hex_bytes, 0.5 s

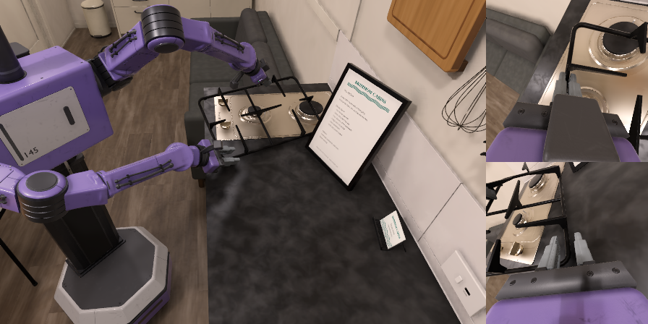R -23 716 761, 71 47 53, 39 36 -85, 30. L 100 627 1084, 47 72 52, 39 35 -85, 8. Camera 743, 1 70 72, 100 -2 0

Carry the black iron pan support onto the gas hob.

92F82D4BB8028037FB8AA8F18328DB7D98097FDFFD
